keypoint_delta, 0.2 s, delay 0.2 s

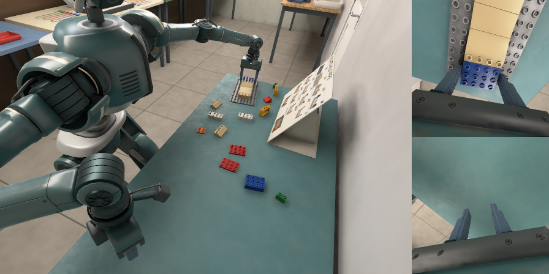R -135 480 207, 0 100 0, 61 0 -79, 39. L 275 607 1206, 0 100 0, -97 0 25, 70. Base. Camera 632, 4 66 75, 100 -5 0

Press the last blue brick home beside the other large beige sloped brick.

R500500500 L499464491490502501511500496 B500500500
